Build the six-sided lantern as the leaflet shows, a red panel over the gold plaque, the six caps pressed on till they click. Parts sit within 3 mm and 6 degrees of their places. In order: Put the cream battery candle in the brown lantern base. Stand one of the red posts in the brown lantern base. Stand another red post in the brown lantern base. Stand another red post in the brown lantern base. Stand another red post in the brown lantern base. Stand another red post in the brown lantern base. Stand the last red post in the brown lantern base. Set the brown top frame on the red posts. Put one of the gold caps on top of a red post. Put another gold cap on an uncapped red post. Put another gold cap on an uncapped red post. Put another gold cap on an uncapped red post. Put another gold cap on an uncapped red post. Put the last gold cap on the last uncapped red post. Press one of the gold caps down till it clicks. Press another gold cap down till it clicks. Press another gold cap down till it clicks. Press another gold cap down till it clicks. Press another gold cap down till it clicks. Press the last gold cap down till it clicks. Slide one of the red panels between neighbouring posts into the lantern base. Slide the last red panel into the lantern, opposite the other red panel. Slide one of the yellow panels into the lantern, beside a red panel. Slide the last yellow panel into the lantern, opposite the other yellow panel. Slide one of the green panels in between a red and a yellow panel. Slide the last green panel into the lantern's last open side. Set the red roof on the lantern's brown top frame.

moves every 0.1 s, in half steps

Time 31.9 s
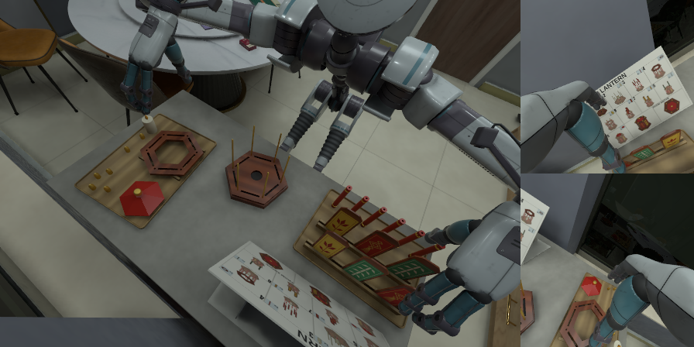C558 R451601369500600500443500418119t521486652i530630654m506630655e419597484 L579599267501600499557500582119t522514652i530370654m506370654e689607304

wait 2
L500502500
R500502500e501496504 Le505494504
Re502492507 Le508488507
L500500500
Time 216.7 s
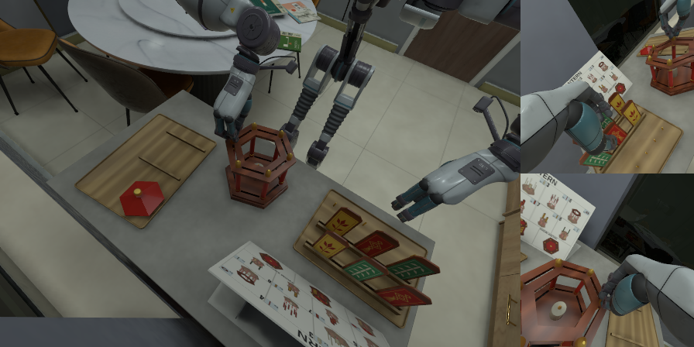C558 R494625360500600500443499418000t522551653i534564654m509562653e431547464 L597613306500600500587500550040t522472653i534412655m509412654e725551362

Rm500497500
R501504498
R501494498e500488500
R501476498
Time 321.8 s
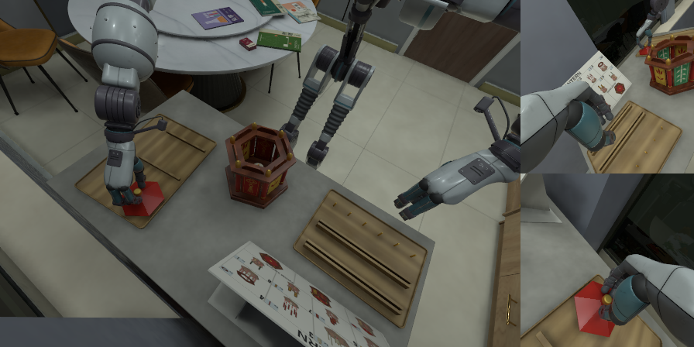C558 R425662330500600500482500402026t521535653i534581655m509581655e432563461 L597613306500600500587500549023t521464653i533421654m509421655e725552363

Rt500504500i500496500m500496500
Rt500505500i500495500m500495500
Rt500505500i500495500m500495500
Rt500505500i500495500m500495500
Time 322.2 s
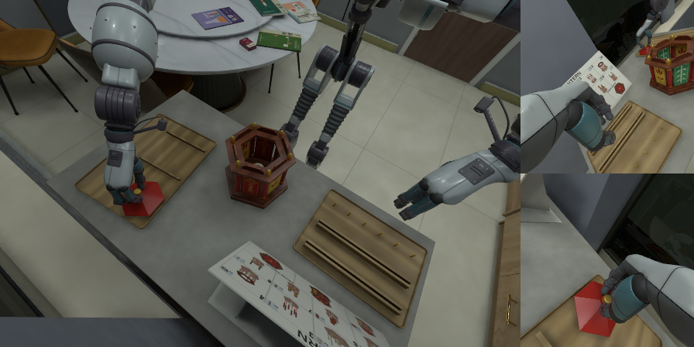C558 R425662330500600500482500402017t521539654i534576655m509576655e432563461 L597613306500600500587500549023t521464653i533421654m509421655e725552363

Rt500500499i500495500m500495500
Rt500499500i500494500m500499500
Rt500504499i499499499m500498499
Rt501511498i499499499m500498498
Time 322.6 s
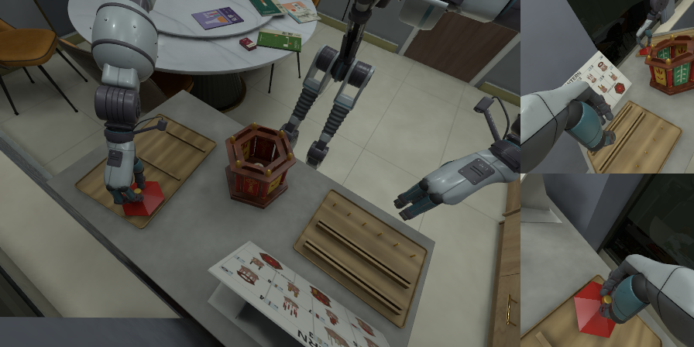C558 R425662330500600500482500402015t521538654i534573655m509574655e432563461 L597613306500600500587500549023t521464653i533421654m509421655e725552363

Rt501512497m500497498
Ri500497499
Ri499495499m500495499
Rm499495498
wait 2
R500488500
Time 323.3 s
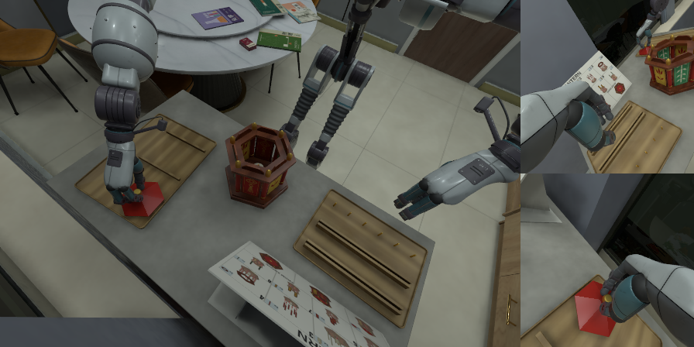C558 R425662330500600500482500402013t521541653i533574655m508574654e432563461 L597613306500600500587500549023t521464653i533421654m509421655e725552363

R502474501e499480502
R508448503e497466509 L500500500
R518424504500502500500e492456516
R535410508500504500500i499495498e489452524
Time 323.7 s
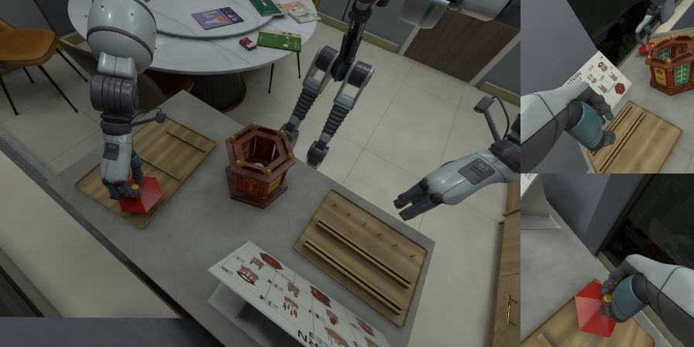C558 R427653330500600500482500402013t521541653i533574655m508574654e431558463 L597613306500600500587500549023t521464653i533421654m509421655e725551362

R555406513500506500500t500510497i499494497m500495498e489448524
R569402516500508500500t501511497
R580412520500510500500i499494498
R588420521500510500500
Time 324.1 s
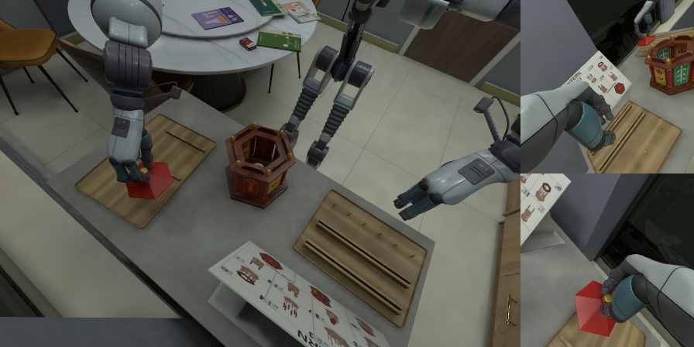C558 R437637333500600499477499403012t521541653i533574654m508574654e429548469 L597613306500600500587500549023t521464653i533421654m509421655e725551362

R592426522500510500500t501511497e499462510
R598434524502510501500e501462504
R602438524502510501500e503466497
R606442525500512500500e505470491
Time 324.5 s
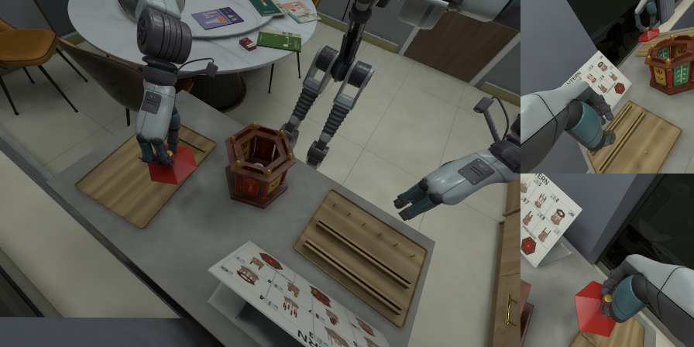C558 R458621338499600499470499405012t521541653i533574654m508574654e429541471 L597613306500600500587500549023t521464653i533421654m509421655e725551362

R608448526500512500500e505474485
R609456526500510500500e509474476
R612460525502510501500e513474464
R615462524500510500500e515474459
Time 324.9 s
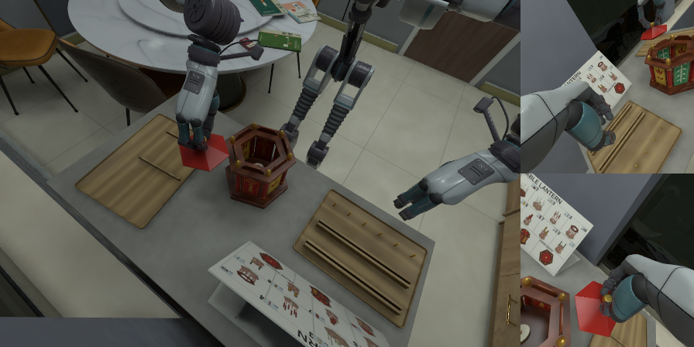C558 R477613343499600498463498407012t521541653i533574654m508574654e430536467 L597613306500600500587500549023t521464653i533421654m509421655e725551362

R616474527503510499500e518480449
R617492529503508499500e521488442
R614496526500506500500e525488437
R600518523500504500500e525502437
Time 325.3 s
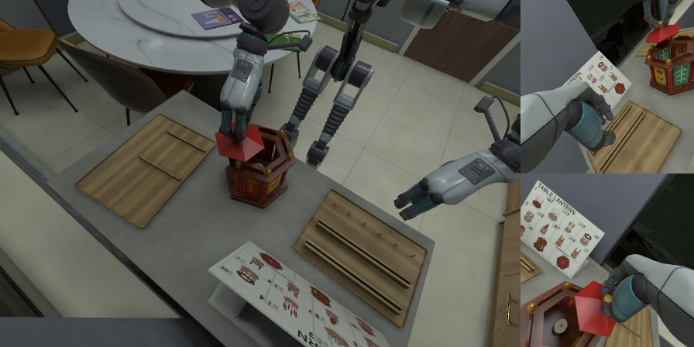C558 R502608350499600498457498410012t521541653i533574654m508574654e434533457 L597613306500600500587500549023t521464653i533421654m509421655e725551362

R581530518502504501500e520512444
R551532512e515516459
R527528508e509514476
R509516503
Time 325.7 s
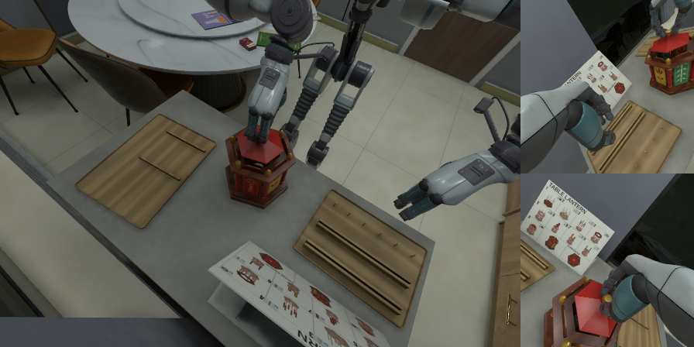C558 R514614353498600499455498411012t521541653i533574654m508574654e438536448 L597614306500600500587500549023t521464653i533421654m509421655e725551362

hold
hold
hold
hold
hold
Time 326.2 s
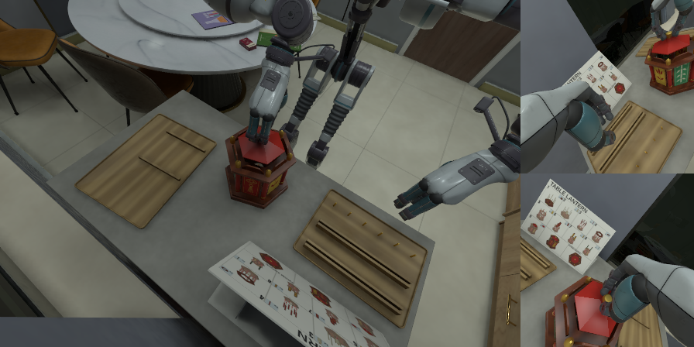C558 R515615353498600499455498411012t521541653i533574654m508574654e438536448 L597613306500600500587500549023t521464653i533421654m509421655e725551362

hold
R500506500
R501512503
R501516504
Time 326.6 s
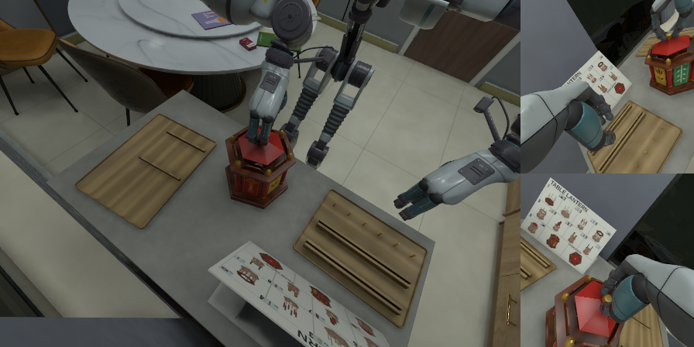C558 R515617353498600499455498411012t521541653i533574654m508574654e438537448 L597613306500600500587500549023t521464653i533421654m509421655e725551362

R501516504t500511497
hold
hold
hold
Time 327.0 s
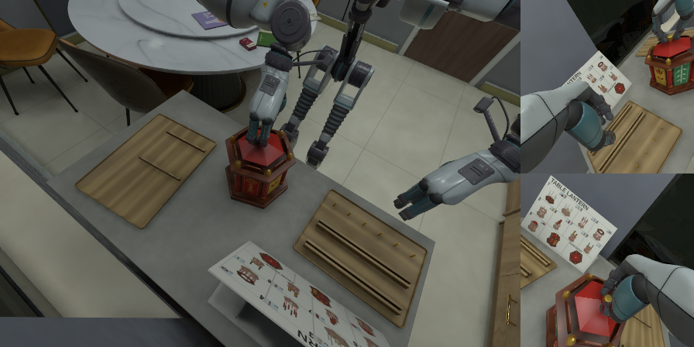C558 R515618353498600499455498411012t521541653i533574654m508574654e437539448 L597613306500600500587500549023t521464653i533421654m509421655e725551362

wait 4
R500504500
R500508500500502500500
R500512500
R500512500
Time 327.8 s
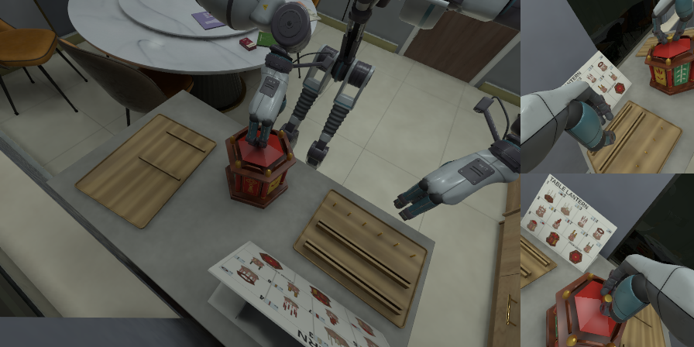C558 R515620353498600499454498411012t521541653i533574654m508574654e438540447 L597613306500600500587500549023t521464653i533421654m509421655e725551362

R500514500
R500514500e501504498
R500510500e501500498
hold
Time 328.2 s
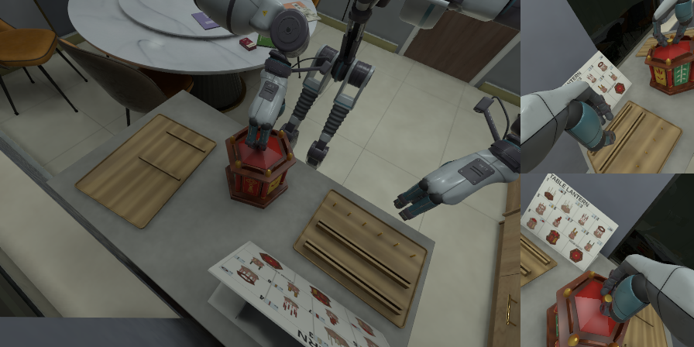C558 R515622353498600499454498411012t521541653i533574654m508574654e438541447 L597613306500600500587500549023t521464653i533421654m509421655e725551362

hold
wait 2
Rt500508498i499495499m500496499
R500498500t500503500i500498500m500499500
Rt500499500i500501500m500501500
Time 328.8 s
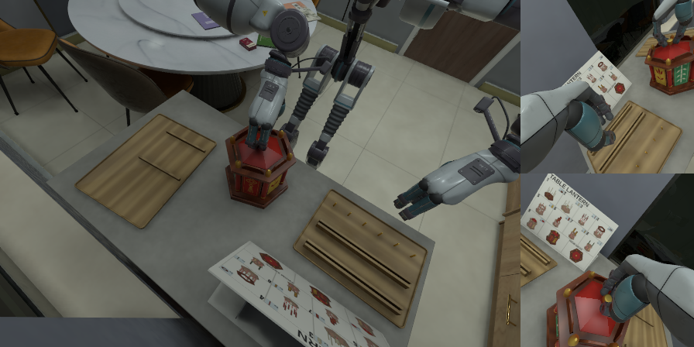C558 R515622353498600499454498411014t521541653i534574655m508575655e438541447 L597613306500600500587500549023t521464653i533421654m509421655e725551362

hold
Rt500499499i500501499m500501499
Ri500501500m500501500
Rt500497500i500503500m500503500
Rt500493500i500508500m500508500
R500490500t501490500i500510500m500510500
